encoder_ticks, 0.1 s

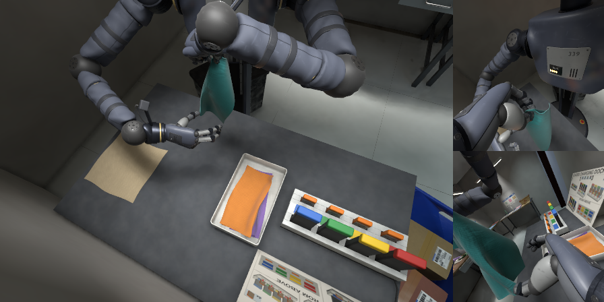R joints 45 51 -64 103 -45 57 173, 374 -61 257, -74 58 -35, 62 79 0, 80, tips 15 -1 124, 24 94 125, 6 94 125, -10 41 64, -21 40 58. L joints 84 12 -59 99 127 -99 -23, 312 -19 453, -27 21 -94, 62 78 0, 0, tips 14 -43 123, 23 -56 125, 6 -57 125, -10 -43 56, -22 -42 51. Torso joints 796. Base. Camera 820 71 891, -47 -9 -88, -7 100 -6
2556,2629,1322,3219,1539,2693,4012,80,15,-1,124,24,94,125,6,94,125,-10,41,64,-21,40,58,3007,2186,1379,3172,3494,916,1784,0,14,-43,123,23,-56,125,6,-57,125,-10,-43,56,-22,-42,51,796,0,0,2048

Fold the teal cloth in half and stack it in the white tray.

2556,2629,1322,3219,1539,2693,4012,80,15,0,124,24,94,126,6,94,125,-10,41,66,-21,40,59,3008,2186,1379,3173,3494,916,1784,0,17,-55,118,22,-47,122,6,-50,121,-10,-43,55,-21,-41,51,796,0,0,2048
